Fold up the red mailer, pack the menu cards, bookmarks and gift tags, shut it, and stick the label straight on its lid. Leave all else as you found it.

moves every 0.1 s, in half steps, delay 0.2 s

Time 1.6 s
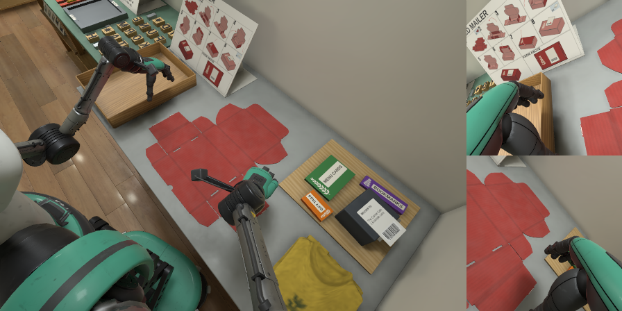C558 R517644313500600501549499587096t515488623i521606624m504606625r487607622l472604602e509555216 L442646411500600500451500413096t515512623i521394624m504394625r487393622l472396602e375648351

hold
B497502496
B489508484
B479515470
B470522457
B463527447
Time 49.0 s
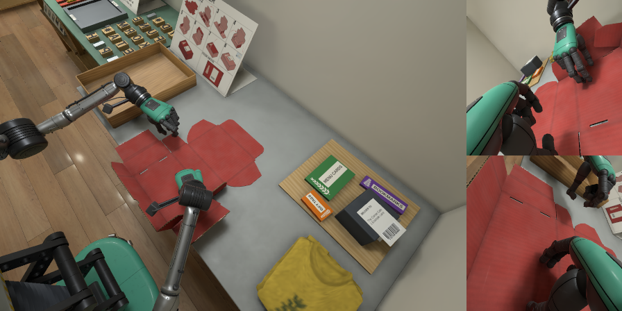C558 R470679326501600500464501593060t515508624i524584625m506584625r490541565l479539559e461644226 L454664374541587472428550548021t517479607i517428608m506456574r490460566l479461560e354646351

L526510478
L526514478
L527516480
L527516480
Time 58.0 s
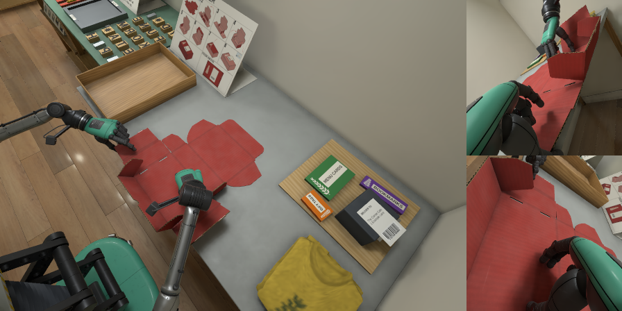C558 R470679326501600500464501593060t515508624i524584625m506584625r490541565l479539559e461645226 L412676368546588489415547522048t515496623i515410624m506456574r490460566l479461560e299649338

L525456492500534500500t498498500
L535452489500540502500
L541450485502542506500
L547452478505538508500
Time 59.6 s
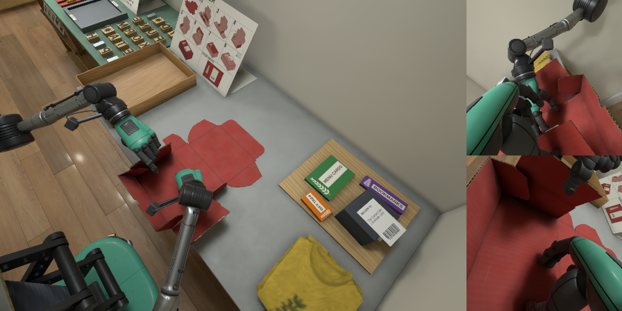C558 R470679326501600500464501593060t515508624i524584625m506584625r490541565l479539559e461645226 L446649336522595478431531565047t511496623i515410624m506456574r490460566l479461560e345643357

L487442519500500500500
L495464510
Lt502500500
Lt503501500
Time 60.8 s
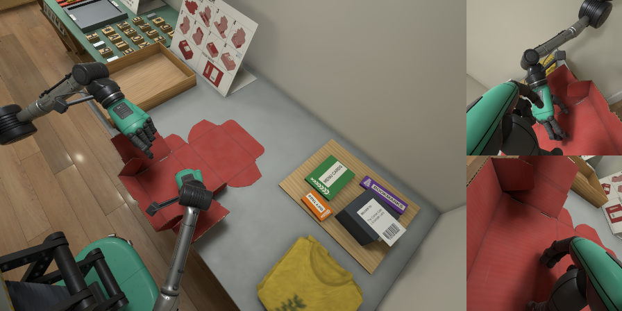C558 R470679326501600500464501593060t515508624i523584625m506584625r490541565l479539559e461645226 L445638346521596484431526567038t515491619i515419615m506456574r490460566l479461560e348637361

L544530581525502506500t500495494i500503498
L544530579525502506500i500503500
L542534573523500506500i500501500
L537542563520500504500t501495499i501505499m500500498r500500498l500500499
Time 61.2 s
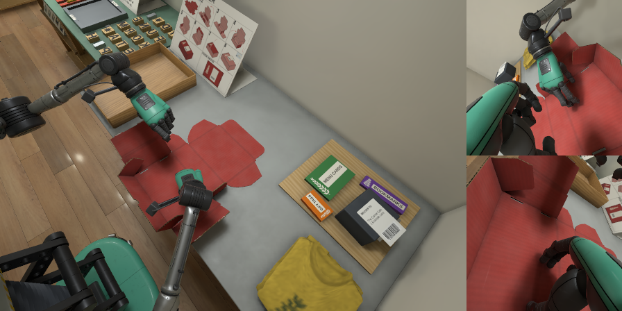C558 R470679326501600500464501593060t515508624i524584625m506584625r490541565l479539559e461645226 L454645363515599500431510571025t516481607i516426607m506456574r490460566l479461560e358630362

L528548546516500503500t500499500i500501500m500501500r501500500l501500500
L516552527510500501500t501496499i501504499m500500499r500500499l500500499
L509556511t500500501i499498501m500500501r500500501l500500501
L504556506
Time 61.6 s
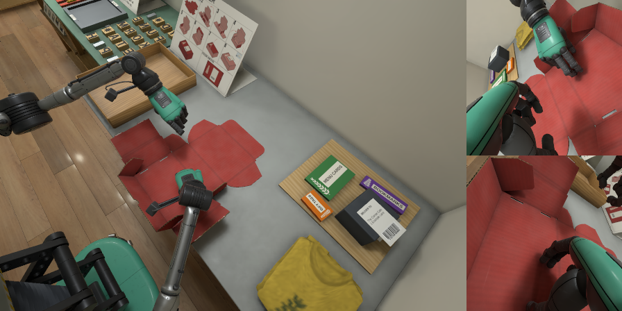C558 R470679326501600500464501593060t515508624i524584625m506584625r490541565l479539559e461644226 L459654374513599511431500572020t516478606i517429607m506457574r490460566l479461559e364628361

L502552502t500501500
L502544502i500499500
L502538502
L504534502
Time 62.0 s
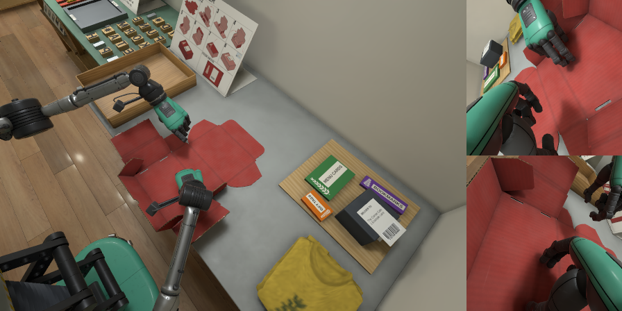C558 R470679326501600500464501593060t515508624i524584625m506584625r490541565l479539559e461645226 L459665374513598512431500572021t517478606i516427608m506457574r490460566l478461560e363631359

L504526500
L502512502
hold
hold
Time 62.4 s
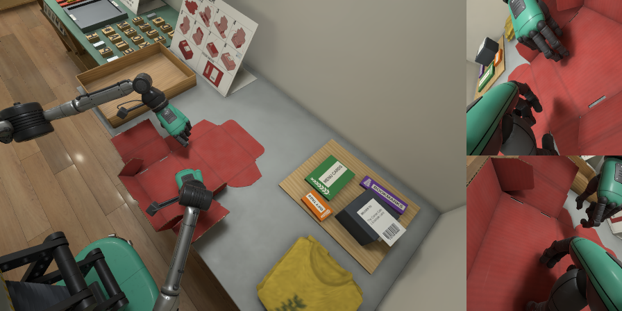C558 R470679326501600500464501593060t515508624i524584625m506584625r490541565l479539559e461645226 L460670374513598512431500572021t517478606i517427608m506457574r490460566l478461560e363633358

L500502504498500500500
L484504521486498503500
L467506541474496506500
L463512547472496506500
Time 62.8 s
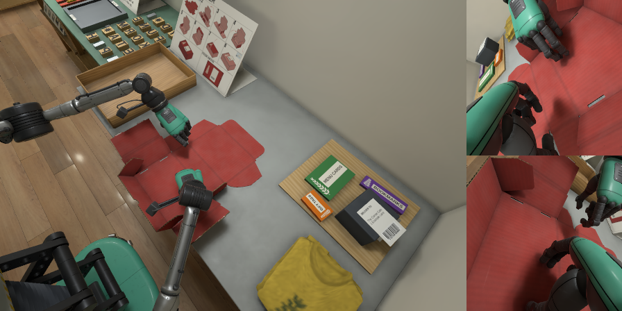C558 R470679326501600500464501593060t515508624i524584625m506584625r490541565l479539559e461644226 L458670376512599508430503572021t517478606i517427608m506457574r490460566l478461560e363633359

L467520541476498506500
L478532526486498503500
L491540513
L498540506
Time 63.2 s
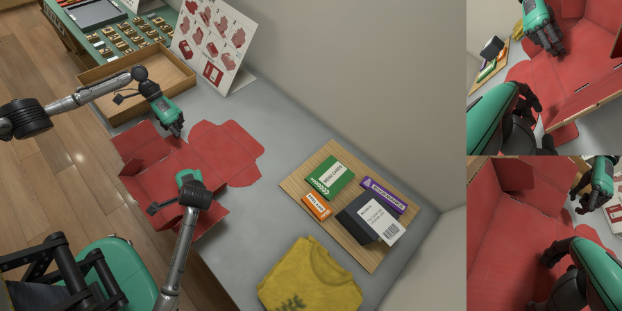C558 R470679326501600500464501593060t515508624i524584625m506584625r490541565l479539559e461644226 L450673383509599492429513569021t517478606i517427608m506457574r490460566l478461560e363631360

L502530504
L502524502
L502522500
L502514502
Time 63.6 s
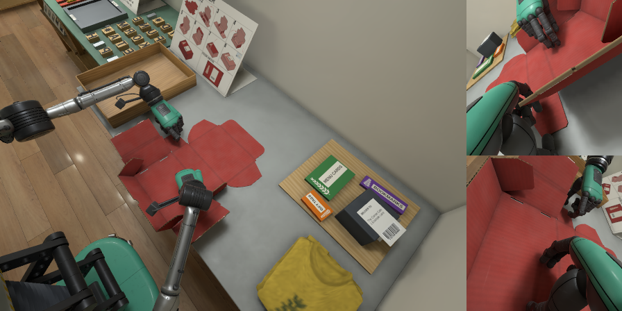C558 R470679326501600500464501593060t515508624i524584625m506584625r490541565l479539559e461645226 L450679384509599492428512569021t517478606i517427608m506457574r490460566l478461560e364632359

L502506502
Lt500501501
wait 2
Lt500501502
hold
L504504500
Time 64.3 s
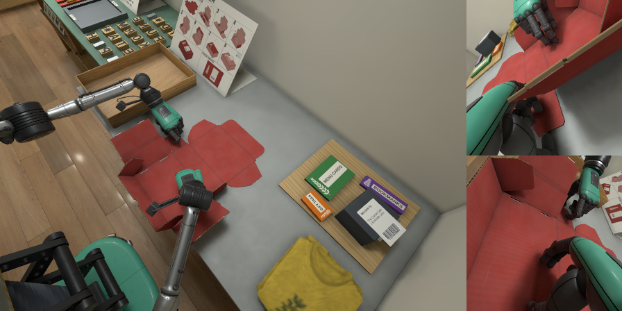C558 R470679326501600500464501593060t515508624i523584625m506584625r490541565l479539559e461644226 L450681384509599492428512569021t517478606i517427608m506457574r490460566l478461560e364632358

L508506495
L510506493
L510506493
L510506493
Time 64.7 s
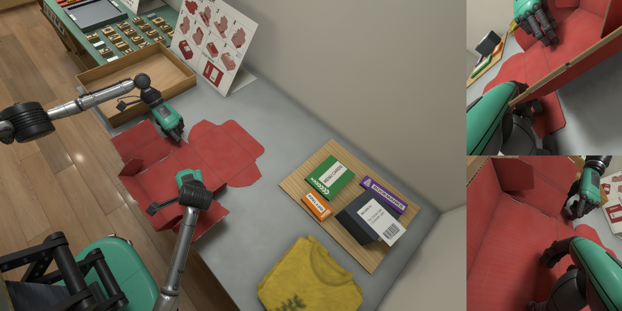C558 R470679326501600500464501593060t515508624i523584625m506584625r490541565l479539559e461645226 L450681383509599492428512569022t516479607i517427608m506457574r490460566l478461560e364632358

L510504493
L510506493t500499500
hold
hold
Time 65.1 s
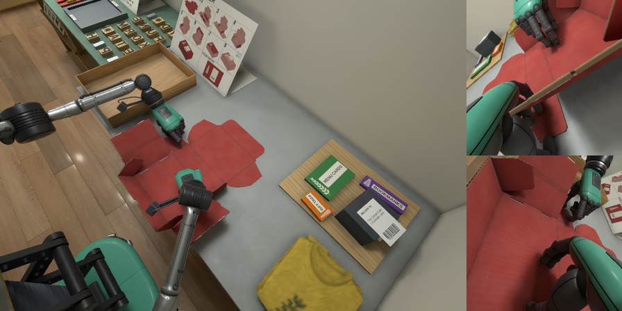C558 R470679327501600500464501593061t515508624i523583625m506584625r490541565l479539559e461645226 L451681382509599492428512569024t516481607i517427608m506457574r490460566l478461560e365632358

L506504498498502500500t500497499
L508502495496504500500
L508496495494502498500t501496499
L508486495492502495500
L508476493489502491500t501494498
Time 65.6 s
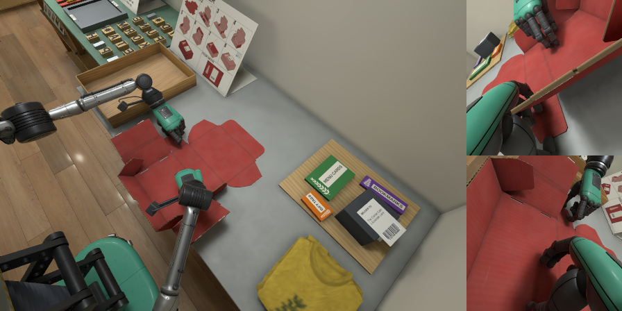C558 R470679327501600500464501593061t515508624i523583625m506584625r490541565l479539559e461645226 L451680382509599490429513569024t516482608i517427608m506457574r490460566l478461560e366632358

L511468491487500487500
L513464487485500485500t501493497
L517466485483500485500
L521470480481500483500t501493498
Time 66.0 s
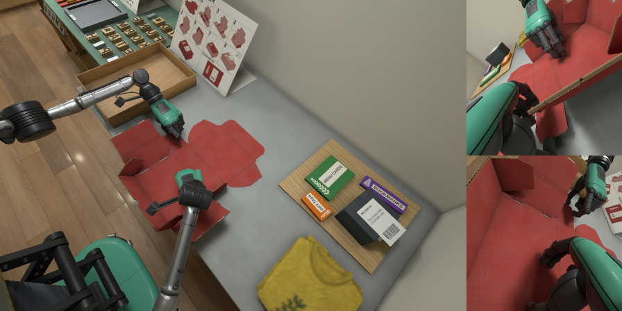C558 R470679327501600500464501593061t515507624i523583625m506584625r490541565l479539559e461645226 L452673381518597482431525568024t516481607i517427608m506457574r490460566l478461560e365632358

L522474476481500481500t501493499
L526482472487502487500
L530490470491502493500
L532500468t501499501
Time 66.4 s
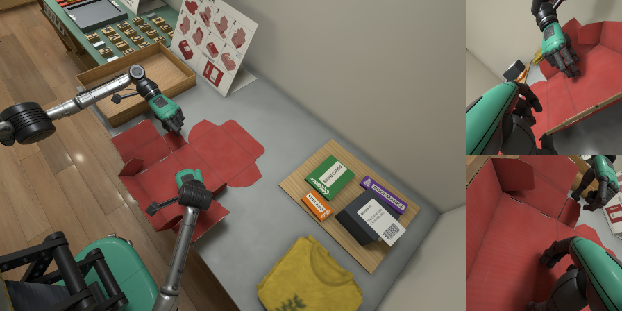C558 R470679326501600500464501593061t515508624i523583625m506584625r490541565l479539559e461645226 L456666377529591471435541564018t516475604i517427608m506457574r490460566l478461560e365633357

L530508470t501502502
L528514472t501505503
L528518472t500506504
L532518470t500504503
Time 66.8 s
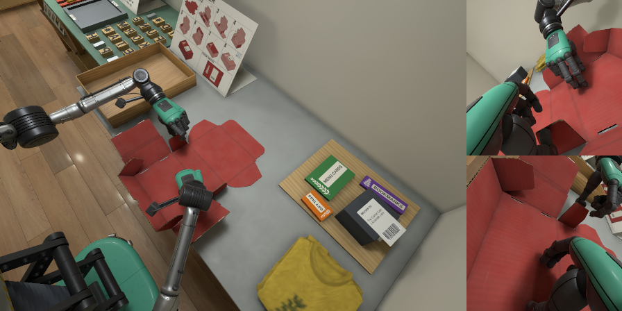C558 R470679326501600500464501593060t515508624i523584625m506584625r490541565l479539559e461645226 L461665371530590470436543564016t517473604i517427608m506457574r490460566l478461560e367634356

L533524463t500503502
L533528465t500503501
L530528470
L524526476t499501500
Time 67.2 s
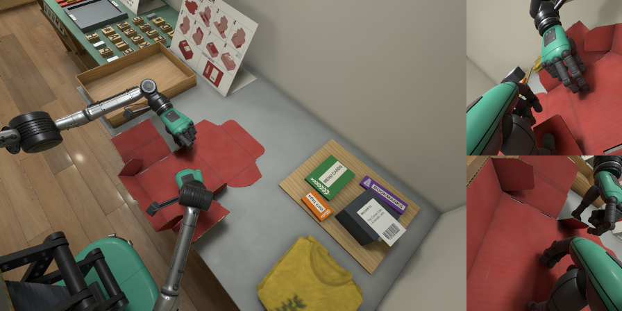C558 R470679326501600500464501593060t515508624i524584625m506584625r490541565l479539559e461645226 L468670363530590469436543564022t517479608i517427608m506457574r490460566l478461560e371636351

L519528485t499500499
L513526489
L508516495t500499499
L502490502502500502500
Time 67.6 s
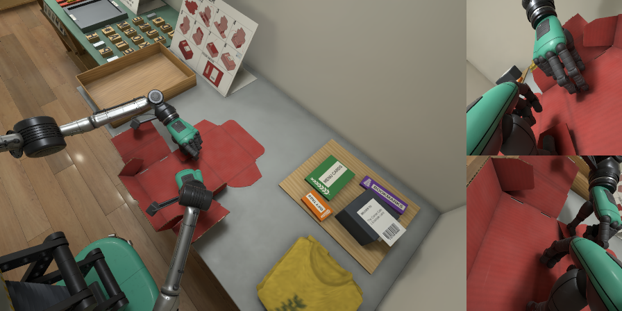C558 R470679326501600500464501593060t515508624i524584625m506584625r490541565l479539559e461645226 L471675359530590469436543564023t516480607i517427608m506457574r490460566l478461560e373637349

L497466510502500504500t500499499
L493452515502500504500
L491448515502500504500t500499500
L493448513502500504500e486486521
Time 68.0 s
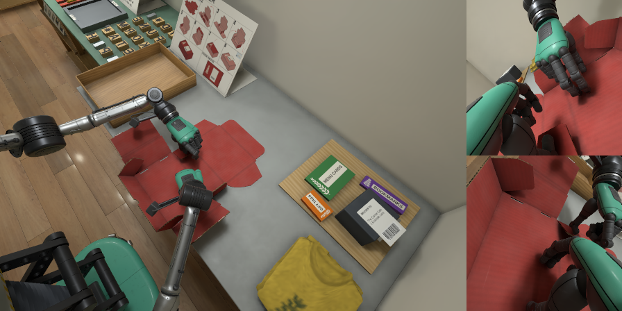C558 R470679326501600500464501593060t515508624i523584625m506584625r490541565l479539559e461644226 L470669360528591471435540564022t516479606i517427608m506457574r490460566l478461560e372636350

L493454515502500504500e489484519
L497474510e495490510
L502492504500500500500e498496502
hold
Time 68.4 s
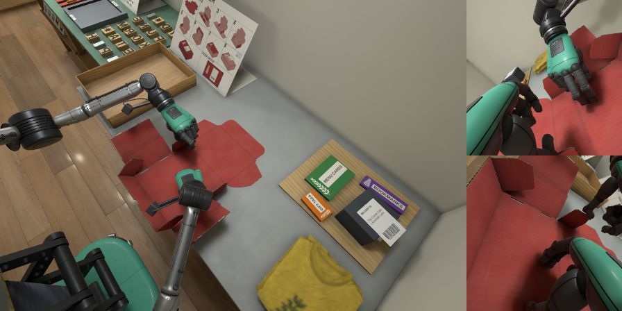C558 R470679326501600500464501593060t515508624i523584625m506584625r490541565l479539559e461645226 L468659362527593473434538565021t516479606i517427608m506457574r490460566l478461560e370633354

hold
hold
L502502502
hold
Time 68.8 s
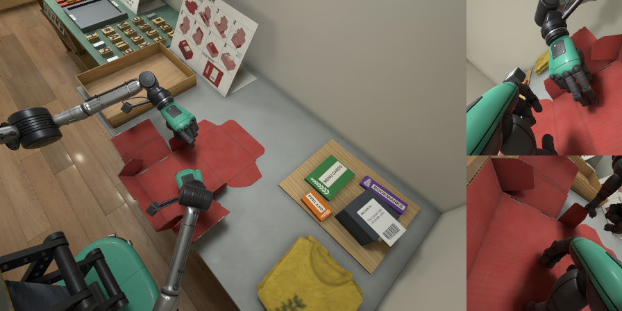C558 R470679326501600500464501593060t515508624i523584625m506584625r490541565l479539559e461644226 L468660362527592473434538565021t516479606i517427608m506457574r490460566l478461560e370633354

hold
L486490527523500510500
L470478550548502518500
L466482555554502518500
L472500548545502517500
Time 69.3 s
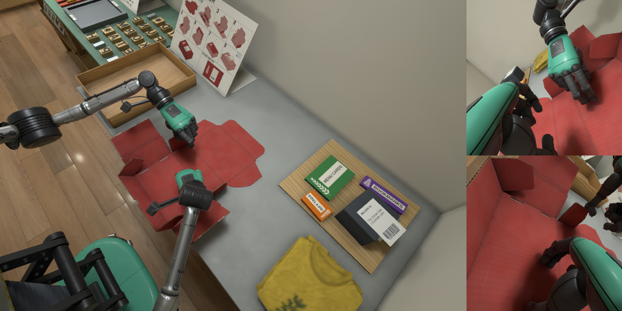C558 R470679326501600500464501593060t515508624i524584625m506584625r490541565l479539559e461644226 L466658366522596484433527569021t516479606i517427608m506457574r490460566l478461560e368630357

L484524529527502512500
L497544510
L502550502
L502542502
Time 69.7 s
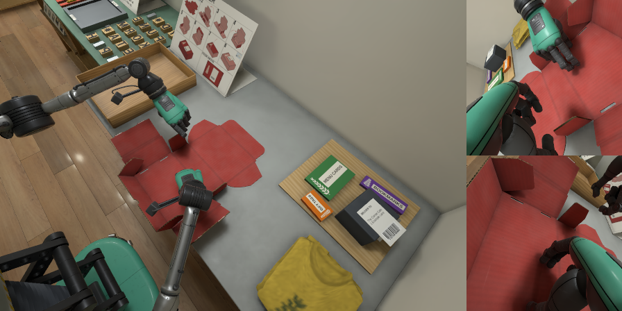C558 R470679326501600500464501593060t515508624i523584625m506584625r490541565l479539559e461644226 L460658375513599510433501574021t516479606i517427608m506457574r490460566l478461560e365628360

L502538502
L502534502
L504520502
hold
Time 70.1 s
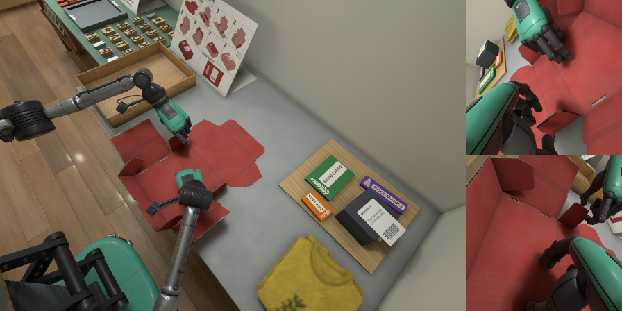C558 R470679326501600500464501593060t515508624i523584625m506584625r490541565l479539559e461644226 L460667375512599511433500574021t516479606i517427608m506457574r490460566l478461560e365631358

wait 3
L502502502
L500502502
hold
hold
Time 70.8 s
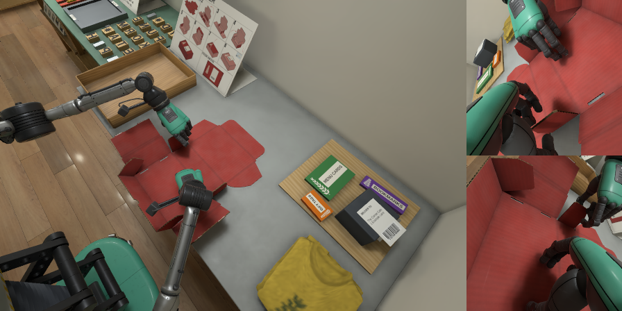C558 R470679326501600500464501593060t515508624i523584625m506584625r490541565l479539559e461644226 L460670375512599511433500574021t516479606i517427608m506457574r490460566l478461560e365632358

hold
R492506495496508502500t500500501i500502501m500502501 Lt501495500i501505500
R481486491490520503500t500492501i500507501m500510501r500500501
R467472488484534503500t500482499i500515500m500519501l500500501 Li501505500
R459464487478546502500t500482498i500516499m500519500 L498496500i500505500
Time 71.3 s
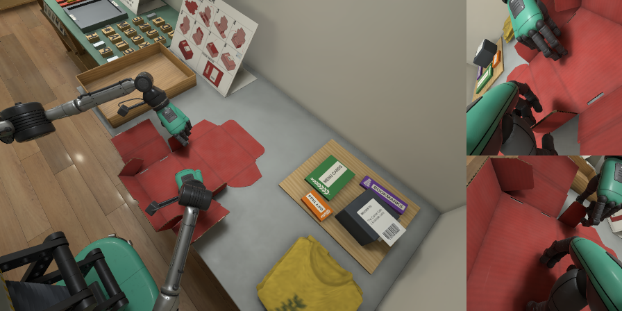C558 R469678326500600497469503595062t515508625i523585626m506585625r490541565l479539559e461645225 L460670375512599511433500574017t517476606i517430608m506457574r490460566l479461560e365632358

R453466486474554502500t500488498m500512499 Lt500499500i500505500
R453468486472554502500i500507498 Lt500498500i500505500
R457470487472554504500i500503499 Lt500497500i500505500
R457470487474554504500 Lt500496500i500505500
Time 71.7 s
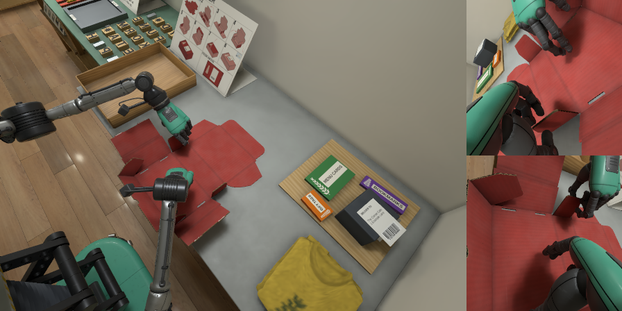C558 R460671322494598482503518598096t515488623i523603625m506606625r490541566l478539560e460644228 L460669375512599511433500574011t517473606i518436608m506457574r490460566l479461560e364632358

R457478487476556502500 L500502500t500496500i500505500
R459488489480554500500 Lt501496500i501505500
R469508494490546499500 Li501506500
R480526500500536496500 Lt500497500i501506500
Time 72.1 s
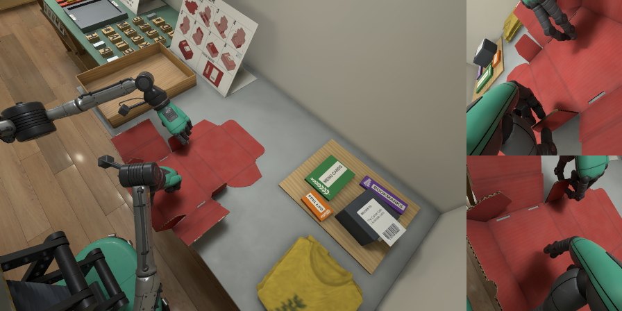C558 R451666319483594471537533587096t515488623i523606624m506606625r490541566l478539560e459644234 L460670375512599511433500574005t517469606i518441608m506457574r490460566l479461560e365632358

R486536503506528494500 Lt499497500i500505499
R490536503508522493500 Lt499496500
R494522500506512496500 Lt500498498i500503498l500500499
R498506500 Lt501490494i502510493m500500497r500500497l500500498
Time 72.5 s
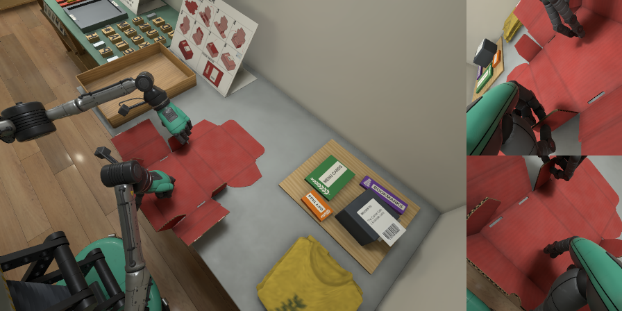C558 R446670319478594475562533571096t515488623i523606624m506606625r490541566l478539560e455648235 L460670375512599511433500574000t518465607i519448608m506457574r490460566l478461560e365632358

Lt503483489i504517487l501500497
Lt503481488i504518486m500500497r500500497
Lt503479487i504519485m500500497r500500497l501499497
Lm500500497r500500497
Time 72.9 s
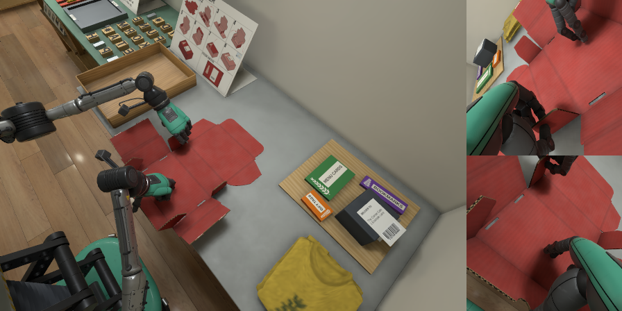C558 R445673320478595479566530569096t515488623i523606624m506606625r490541566l478539560e454649234 L460670375512599511433500574000t518464606i520450607m506456573r490460564l478461558e365632358

L498498498m500500497r500500497l500500498
L498498498m500500497r500500497l500500498
L498498498
Lt503479486m500500497r500499497l500499498
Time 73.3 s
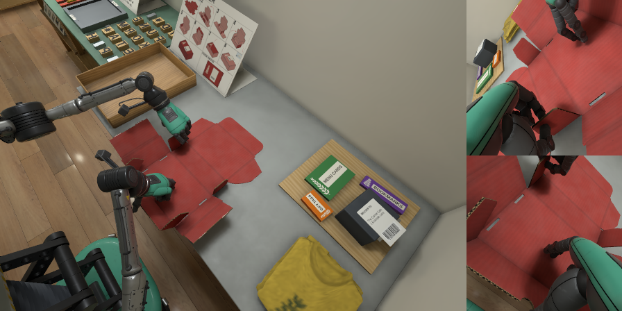C558 R445673320478595479566530569096t515488623i523606624m506606625r490541566l478539560e454649234 L460670375512599511433500574000t518464606i520450608m506455569r490460560l479460555e364632358

hold
Lm500500497l500499498
R500504500
R498512500 Lm500500497r500499499l500499499
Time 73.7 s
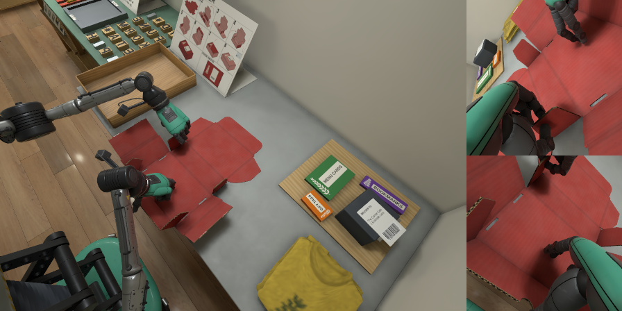C558 R445673320478595479566530569096t515488623i523606624m506606625r490541566l478539560e454649234 L460669375512599511433500574000t518464606i520450608m506455566r490459557l478459552e364632358

R498518500
R500520498498502500500
R502522496496496502500 Li505519483r499498499
R506524494494482504500
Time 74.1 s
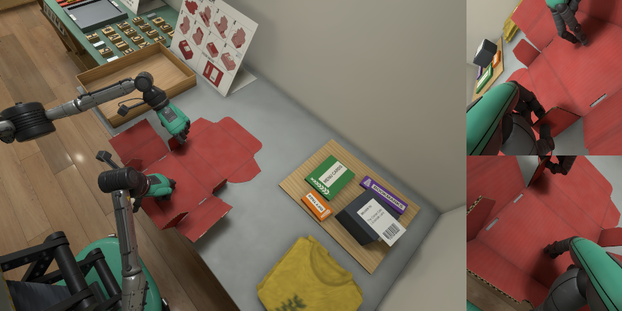C558 R445674320479596480566529569096t515488623i523606624m506605625r490541566l478539560e453650233 L459670375512599511433500574000t518464606i520450608m506455563r490458556l478458551e364632358

R510524493492470507500m500503501
R511526491490466507500m501505502
R513526491488466507500t497504501m501508502
R513528491488466507500m502510502
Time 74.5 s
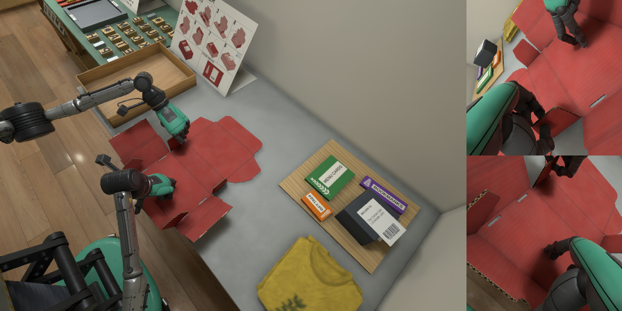C558 R447675320483596477556529578096t518485622i523606624m505601624r490541566l478539560e455648232 L459669375512599511433500574000t517464606i519450608m506455562r490457556l478458551e364632358

R513528489488466507500t495506502m502512501
R513530489487466509500t494507502m502515501
R515530489487466509500i501500500m502517500
R515530489486464507500t493510503m503519499
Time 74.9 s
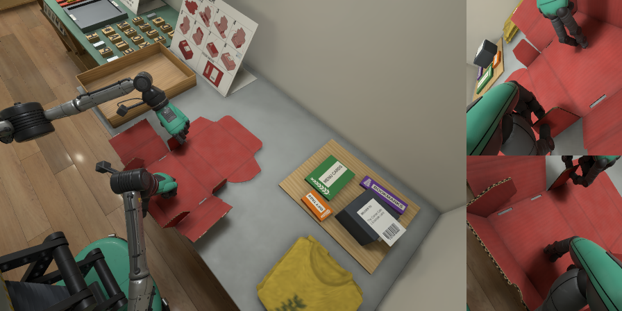C558 R450674319490595470536531588096t518483621i523606624m505598625r490541566l478539560e458646232 L459669375512599511433500574000t517464606i519450608m506455562r490457556l478458551e364632358

R517532487486464507500t492511503m503521498
R517532487486464507500t492512503m503522497
R513530489488470507500t495509502m502524497
R507530491488484507500m501525497
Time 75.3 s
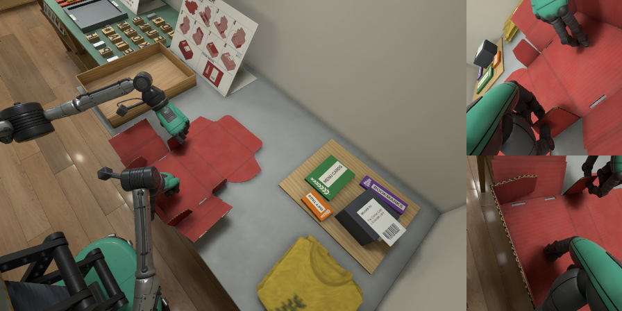C558 R452674318496594465516535592096t515487623i524606624m507598626r490541566l478539560e460644232 L459669375513599511433500574000t517464606i519450608m506455562r490457556l478458551e364632358

Rt498501500m501525496
Rt499499500m501526495
R504532494t499498499m501527495
R504530494t500497499m501528494
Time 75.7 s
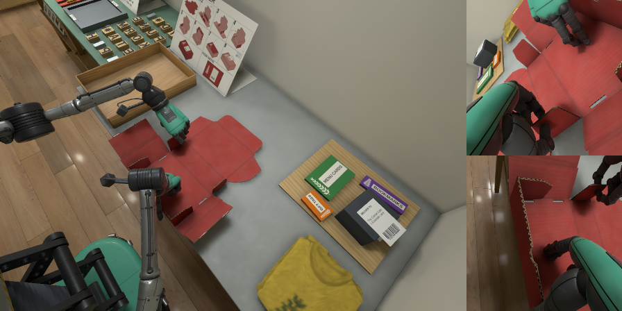C558 R454674317500594465503535594093t512494624i524606624m507599626r490541566l478539560e461643231 L459669375512599511433500574000t517464606i519450608m506455562r490457556l478458551e364632358

Rt500497499m501529494
Rt501497499m500529493
Rt501497499m500530493
hold
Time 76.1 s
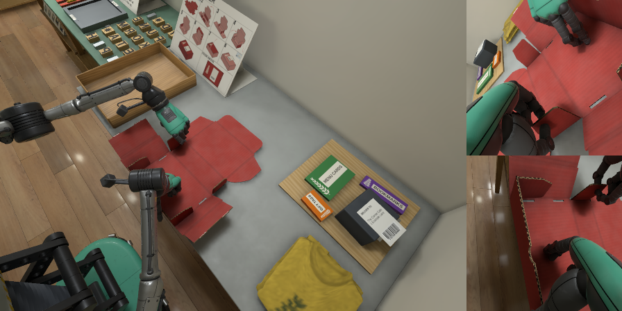C558 R454674317500594465503535594096t513490623i524606624m507600626r490541566l478539560e461643231 L459669375512599511433500574000t517464606i519450608m506455562r490457556l478458551e364632358

Rm500530493
Rt500500499m499531492
Rt501500500
Rt501501500m499532492
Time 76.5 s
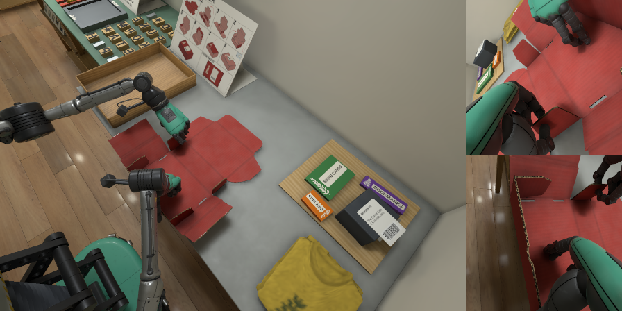C558 R454674317500594465503535594096t515488622i524606624m507600625r490541566l478539560e461643231 L459669374512599511433500574000t517464606i519450608m506455562r490457556l478458551e364632358

Rt500502501m499532492
Rt500504501
Rt500504501m499532491
hold
Rt499503500m499533491 L494498504506498496500
L480494504513496487500
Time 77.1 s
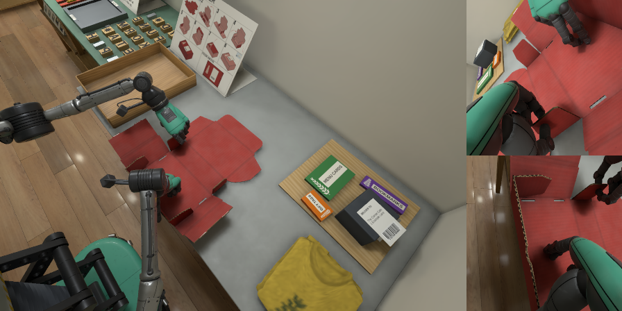C558 R454674316499594465503535594096t516489623i524606624m507601625r490541566l478539560e461643231 L459669374512599511433500574000t517464606i519450608m506455562r490457556l478458551e364632358

L476492498513496485500
L481494493509498489500
Rm498530492 L487494489509500491500
Rt499499500 L489494485509500491500
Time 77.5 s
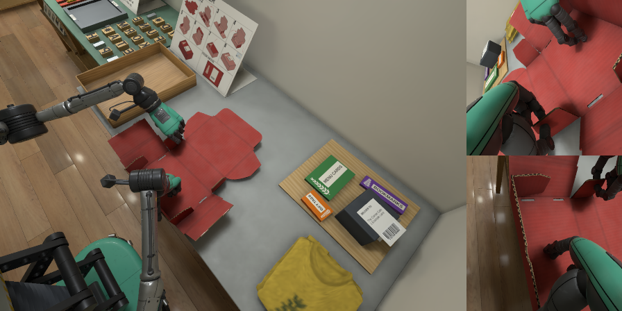C558 R454674317499594465502535594096t516492623i524606624m507604624r490541566l478539560e461643231 L456667374521596520431500572000t518464607i519450609m506455562r490457556l478458551e353637360

R504530496486500503500t499500500m498527493 L489496485507500491500
Rm498526493 L489498485507500491500
R502530496t500501500m498525494 L489500483507502491500
L487502483507502491500
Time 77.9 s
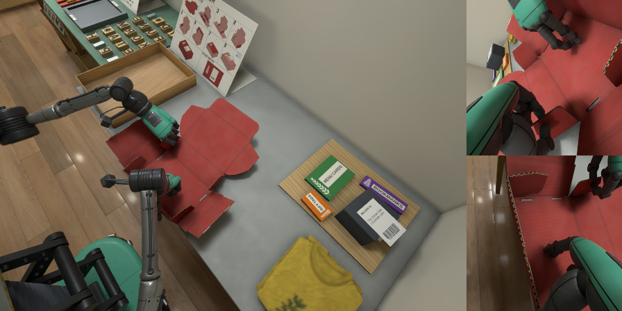C558 R454674317500594465502535594096t515491623i524606624m507606623r490541566l478539560e461643231 L453666372526593526430500572000t517464607i519450609m506455562r490457556l478458551e348639360

Rm498524495 L487504483507500491500
R504530496m498523496 L487506485507500491500
Rm498522496 L489508485507502491500t503480487i505519481
Rt500498501m498521496 L489510485507502491500
